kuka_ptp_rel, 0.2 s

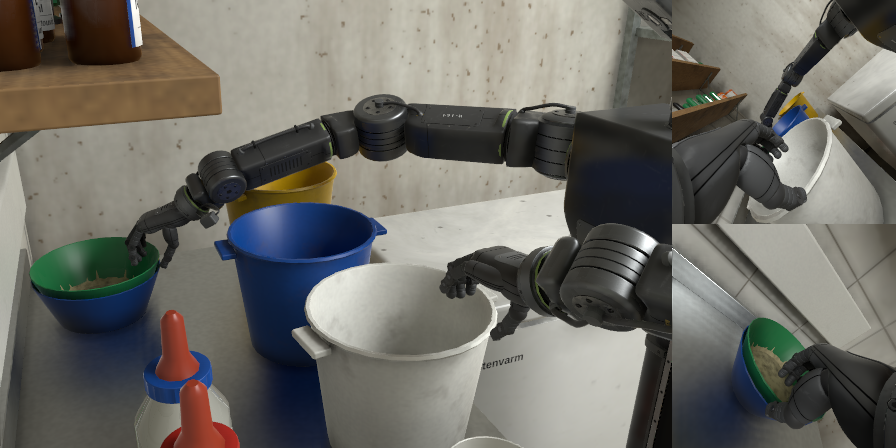R joints 92 50 -111 52 73 -31 34, 705 -493 107, 19 -13 -97, 94 -26 22, 34, tips 13 19 105, 18 68 106, 3 64 106, -9 57 101, -23 61 92. L joints 105 64 -100 128 131 -32 -41, 396 64 241, 8 -43 -90, -9 90 -44, 48, tips 13 -9 104, 18 -70 105, 3 -69 105, -10 -70 102, -23 -72 92. Torso joints 746. Camera 776 597 607, -33 -86 -38, -93 36 0

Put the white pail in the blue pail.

R: PTP_REL {A1 0.13, A2 0.16, A3 -0.04, A4 0.36, A5 -0.28, A6 -0.11, A7 0.29}
R: GRIP(40.0)
R: SET_thumb({thumb_x 0.0, thumb_y 1.7, thumb_z 0.1})
R: SET_index({index_x -0.7, index_y -8.5, index_z -0.4})
R: SET_middle({middle_x 0.3, middle_y -5.2, middle_z -1.1})
R: SET_ring({ring_x -1.8, ring_y 3.1, ring_z 0.8})
R: SET_little({little_x 0.2, little_y 1.5, little_z -0.2})
L: GRIP(47.7)
